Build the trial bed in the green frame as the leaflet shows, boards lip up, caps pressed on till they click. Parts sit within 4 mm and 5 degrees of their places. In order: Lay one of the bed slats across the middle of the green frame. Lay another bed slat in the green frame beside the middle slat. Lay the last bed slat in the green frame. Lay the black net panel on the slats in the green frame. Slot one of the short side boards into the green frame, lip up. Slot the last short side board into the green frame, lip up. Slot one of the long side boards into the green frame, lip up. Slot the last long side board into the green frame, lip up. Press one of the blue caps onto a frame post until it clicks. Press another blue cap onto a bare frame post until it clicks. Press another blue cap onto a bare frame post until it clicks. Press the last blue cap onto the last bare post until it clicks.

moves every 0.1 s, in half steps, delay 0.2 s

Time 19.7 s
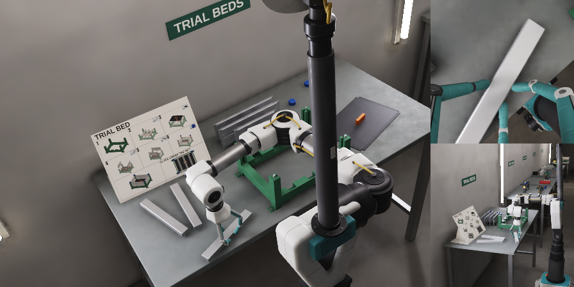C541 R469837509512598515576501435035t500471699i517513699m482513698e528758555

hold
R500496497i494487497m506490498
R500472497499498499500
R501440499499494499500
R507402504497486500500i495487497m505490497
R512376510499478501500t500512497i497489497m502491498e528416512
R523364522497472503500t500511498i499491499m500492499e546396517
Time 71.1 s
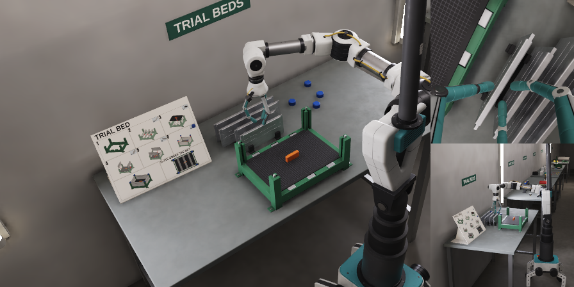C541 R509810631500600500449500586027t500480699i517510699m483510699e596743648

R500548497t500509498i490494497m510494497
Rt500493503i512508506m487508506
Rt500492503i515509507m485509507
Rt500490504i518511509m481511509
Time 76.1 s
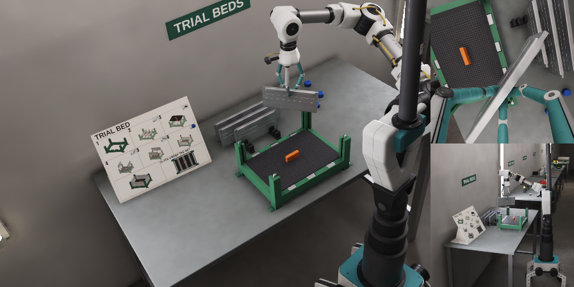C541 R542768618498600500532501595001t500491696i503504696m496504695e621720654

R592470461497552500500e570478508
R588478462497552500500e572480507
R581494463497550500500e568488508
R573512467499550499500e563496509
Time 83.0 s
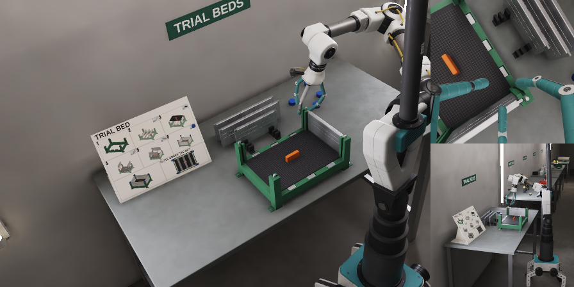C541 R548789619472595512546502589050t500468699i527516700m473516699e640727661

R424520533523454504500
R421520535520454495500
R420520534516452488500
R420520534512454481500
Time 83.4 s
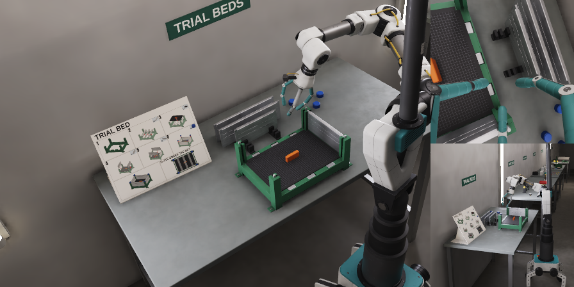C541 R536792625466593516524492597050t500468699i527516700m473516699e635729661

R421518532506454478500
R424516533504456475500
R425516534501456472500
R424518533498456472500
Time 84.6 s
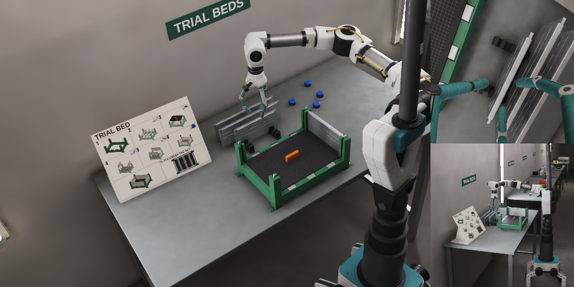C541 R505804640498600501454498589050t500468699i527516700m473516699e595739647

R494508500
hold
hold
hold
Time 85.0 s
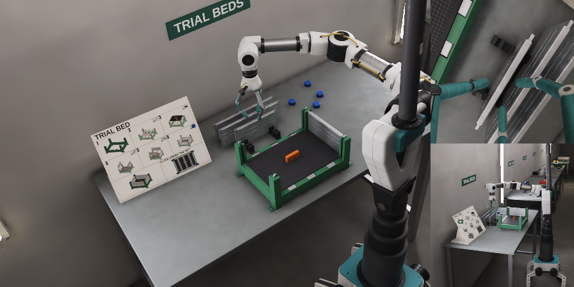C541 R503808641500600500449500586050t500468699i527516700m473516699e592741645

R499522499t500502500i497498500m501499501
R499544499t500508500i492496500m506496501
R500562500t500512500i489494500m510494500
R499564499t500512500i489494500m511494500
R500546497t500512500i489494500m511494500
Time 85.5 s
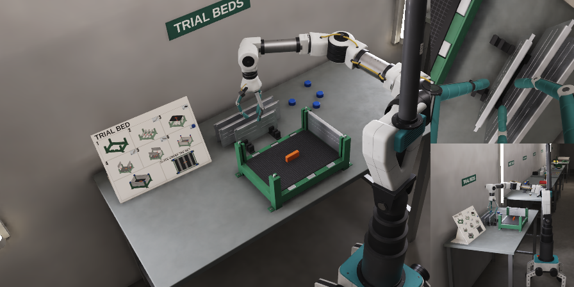C541 R503812641500600500449500586040t500473699i522513700m476514700e592743646

Rt500504499i495497498m505497498
R500510497503498500500t500514495i482489492m518489492
Rt500525489i469481483m531481483
Rt500532485i463477478m537478478
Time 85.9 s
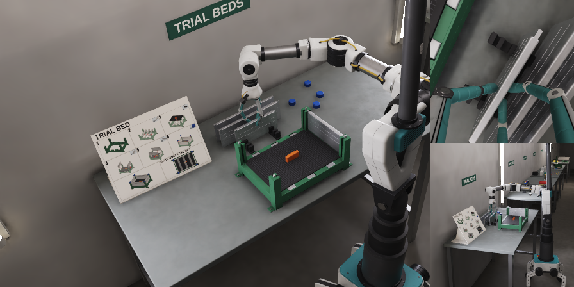C541 R502819641500600500449500586015t500485699i511507699m488507699e592746646

R500496497500500500500i468480480m531480481
Rt500530487i468480480m532480481
hold
R500492497
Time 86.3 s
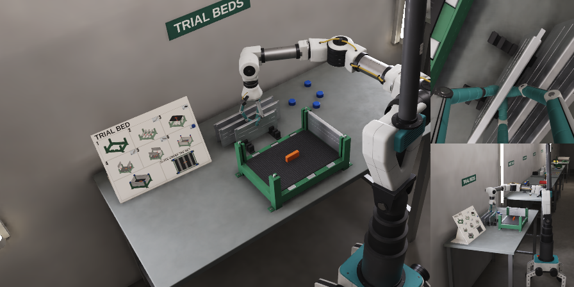C541 R503819641500600500449500586001t500490696i503504695m496504695e592747646

R500470497
R499444499
R499414499
R500394494501502501500
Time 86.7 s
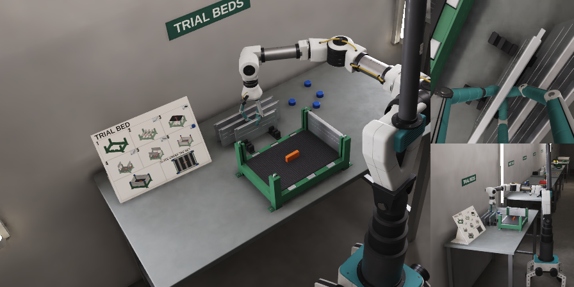C541 R503818641500600500449500586001t500490696i503504695m496504695e592745646

R499378479501510501500
R500372459500522500500i468479480
R499384438500534500500
R500408421500544500500
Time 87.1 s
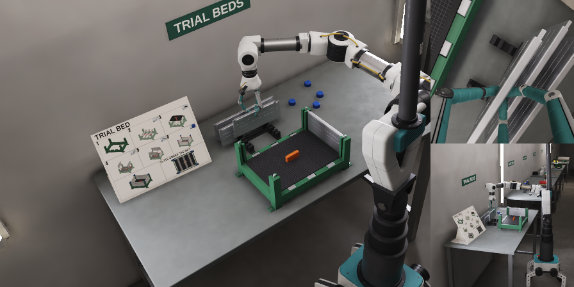C541 R502802640499600500451500587000t500491696i503504695m496504695e592737644

R499434411500550500500e488458476
R499452408500554500500
R499462405500554500500
R499466405497554500500
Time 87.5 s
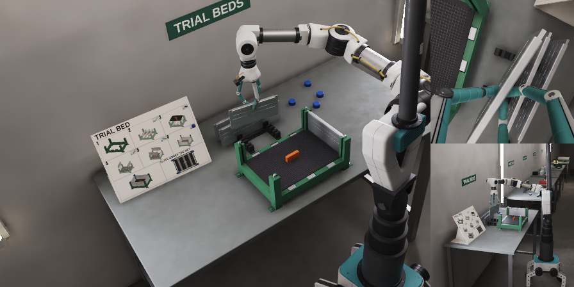C541 R502789629499600500472499596000t500491696i503504695m496504695e590729640

R499468405497554500500
R499466405497556500500
R499468405499556501500
R499468405499556501500
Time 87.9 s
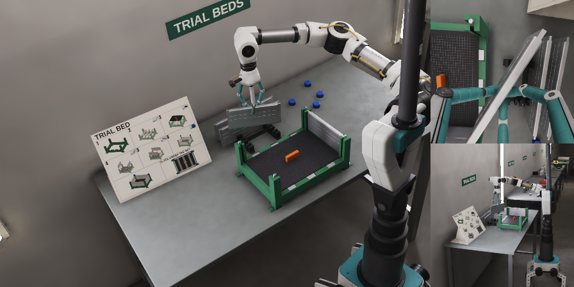C541 R502784616499600500500500600000t500491696i503504695m496504695e587726636

R499468405499554501500
R499466405497554500500
R499468405497554500500
R499466405497554500500
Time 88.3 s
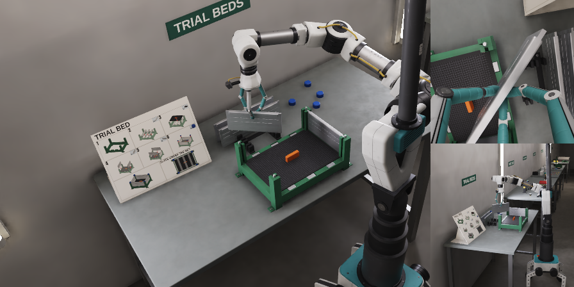C541 R501779602498600500529501596000t500491696i503504695m496504695e584722632

R499468405497556500500
R499468405497556500500
R498468407500556500500
R498472407500554500500
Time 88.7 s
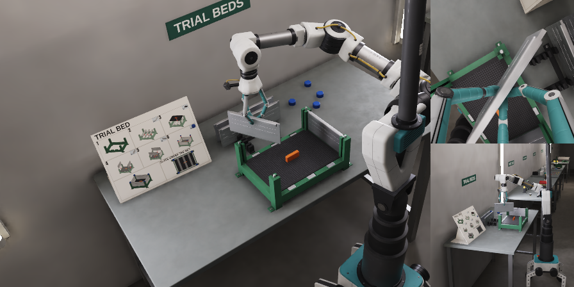C541 R501775588498600499555502584000t500491696i503504695m496504695e581718625

R498486407500554500500
R499506411497550500500
R500536429497540500500
R500556450497530500500
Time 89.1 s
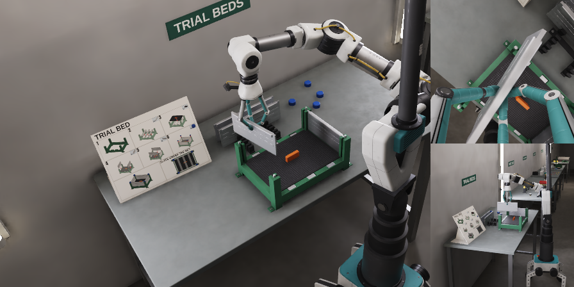C541 R500771574498600499576502564000t500491696i503504695m496504695e577714618

R501550472
hold
R502512493
hold
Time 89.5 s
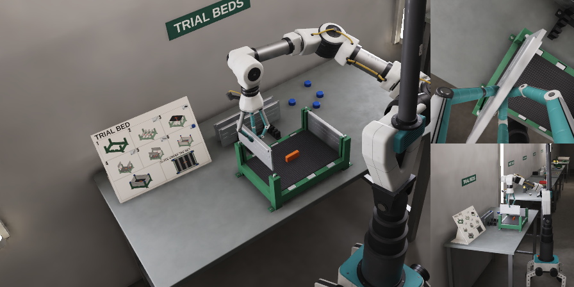C541 R500778566498600498586503552000t500491696i503504695m496504695e575717617

hold
R500498497
hold
R500500497501498501500
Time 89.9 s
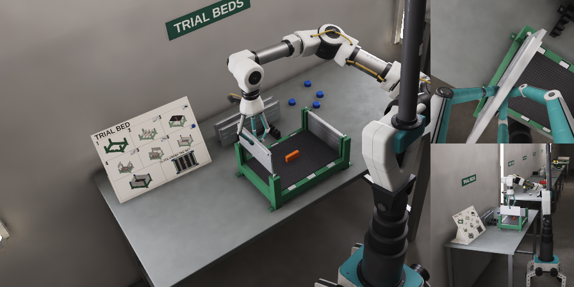C541 R500780566498600498586503551000t500491696i503504695m496504695e575717617

R501502499501496501500
R501506499
R501508499
R501512499
R501516499
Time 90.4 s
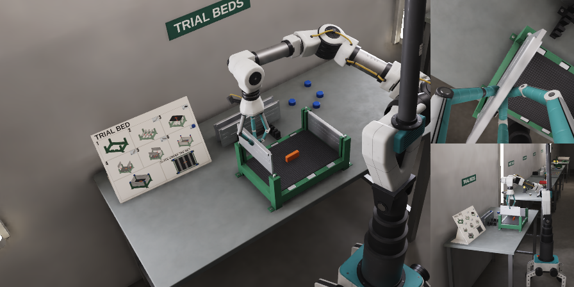C541 R500780566497600498585503552000t500491696i503504695m496504695e575718618

R501520499
R500522497
R500516497
hold
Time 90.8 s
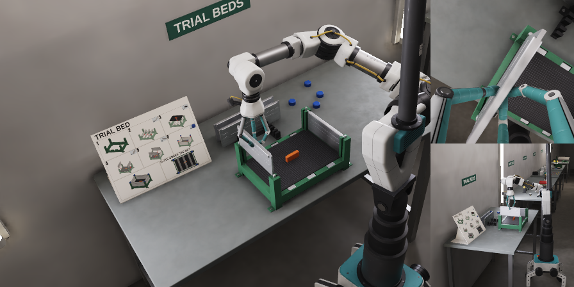C541 R500783566497600498585503553000t500491696i503504695m496504695e575719618

hold
hold
R503498497
hold
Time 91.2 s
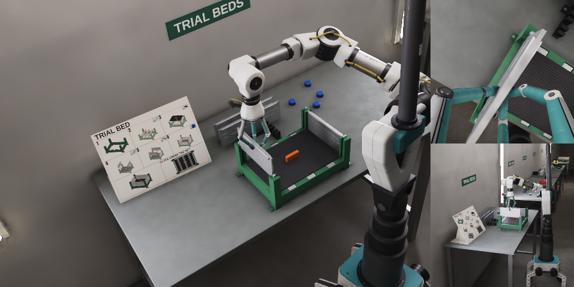C541 R500785566497600498585503553000t500491696i503504695m496504695e575720619

hold
R500508497
R500520497
R499538499e497514506
R500552497
R501566499
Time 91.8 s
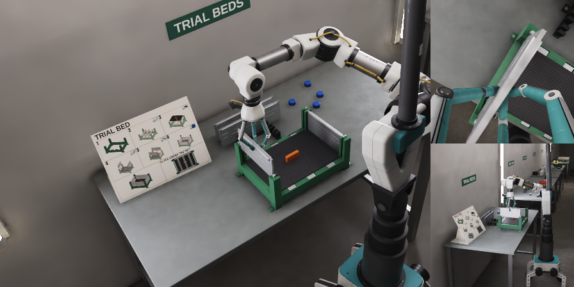C541 R500788566497600498585503553000t500491696i503504695m496504695e575721619

R501576499
R501578499
R501574499
R502560496
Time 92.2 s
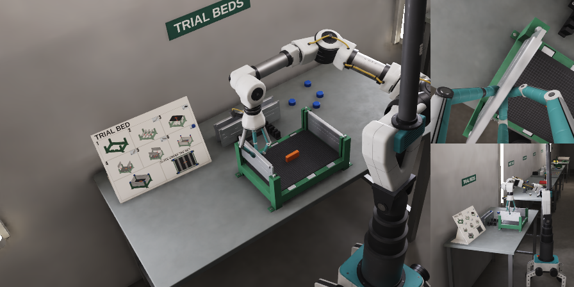C541 R500799566497600498585503552000t500491696i503504695m496504695e574725621

R502546496
R500528497
hold
R501506499
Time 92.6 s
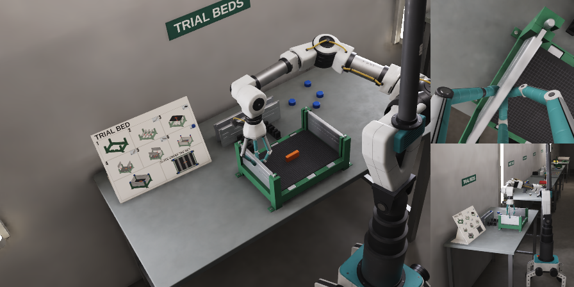C541 R500807566497600498585503553000t500491696i503504695m496504695e573729622

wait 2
Rt500522491i475484486m525484486
R500504497t500507497i491494496m509495496
Rt500499500i500500501m500500501
Rt500499500i501501500m499501500
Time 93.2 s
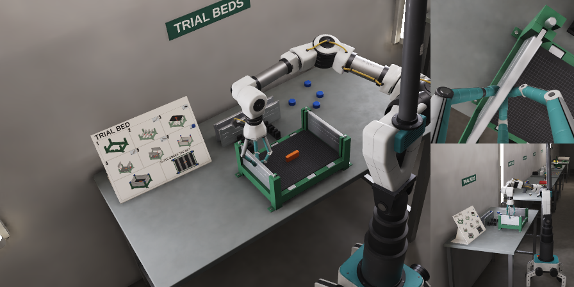C541 R500807566497600498585504553001t500490696i503504696m496504695e573730622

Rt500499500i501501500m499501500
R500498497t500498500i501501499m499501499
Rt500493500i507503500m494503500
R500492497t500484502i515507502m486507502
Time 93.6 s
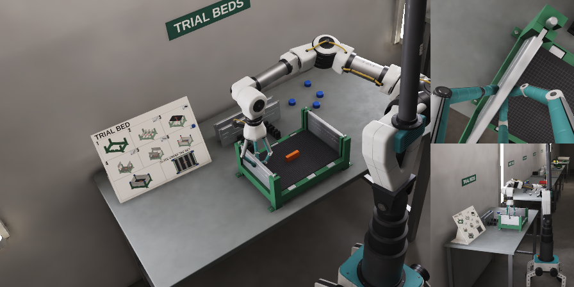C541 R500808566497600498585503553007t500488696i505506696m493506696e573730622

R500470497t500483503i519509503m482509503
R501442499i515507502
R501416507503496503500i508504501m492504501
R502404520503490506500
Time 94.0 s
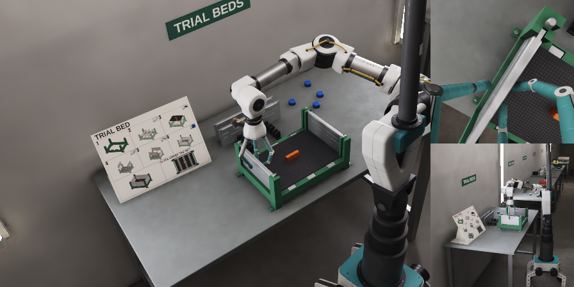C541 R500805566497600498585503553045t500470699i524514699m476514699e573728621

R501418540507478513500i502500501
R502440558509468519500m499500501
R503470571512462522500
R503490577513458523500
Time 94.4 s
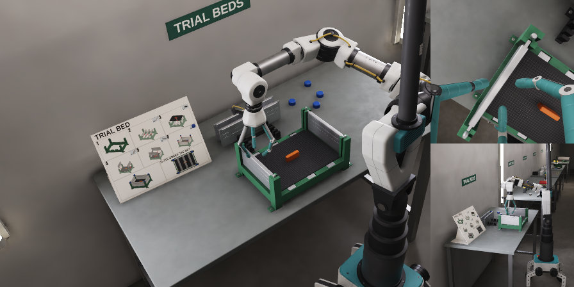C541 R500792571492600500580506560050t500469699i528516700m473516699e577722624

R503502579515458525500
R503510579517458525500
R503512579519458523500
R503512579520458522500
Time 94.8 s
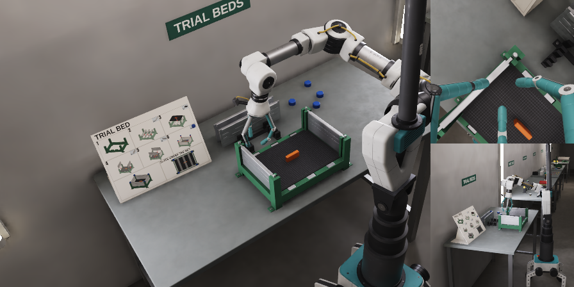C541 R499791583479598504564511576050t500469699i528516700m473516700e586721634

R501512581520458522500
R500512582522458521500
R498514586523456516500
R497514588524456511500e555518544
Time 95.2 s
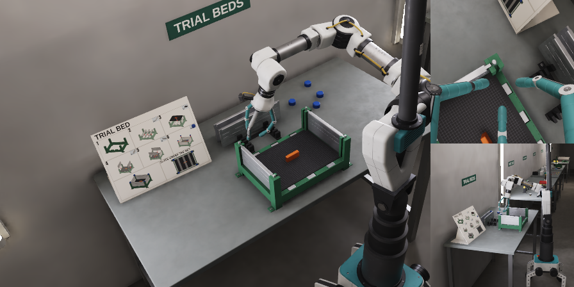C541 R499793596466594508544508589050t500469699i528516700m473516700e596723642

R495514592523454501500
R495512592521454494500
R492512592516454485500
R491512590513456479500
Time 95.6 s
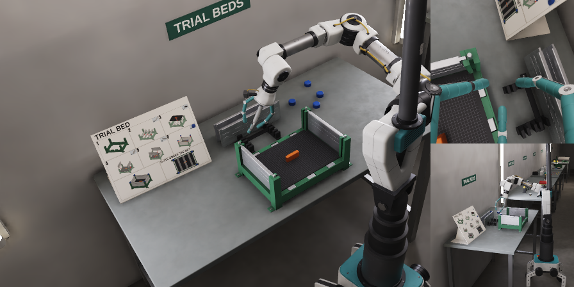C541 R498795611461591510521498598050t500469699i528516700m473516700e603726648

R490512586509456475500
R491510585508458473500
R491510582505458470500
R490510580505458470500
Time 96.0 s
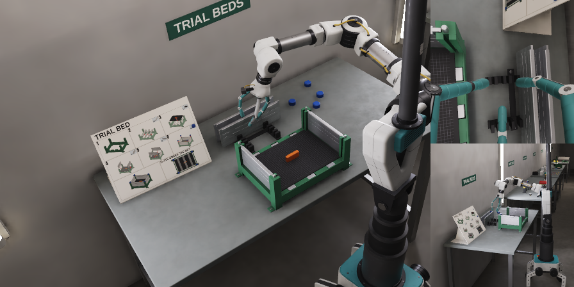C541 R498798626471596507495491599050t500469699i528516700m473516700e603730650

R490510580502456470500
R490512580501456472500
R490516580500456473500
R490522580500456473500
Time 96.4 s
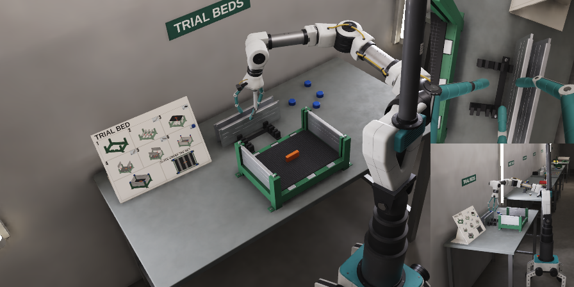C541 R497800637484599503474492596050t500469699i528516700m473516700e597734647

R492536568499462476500
R495546554498470480500
R499540534499480487500
R499524517
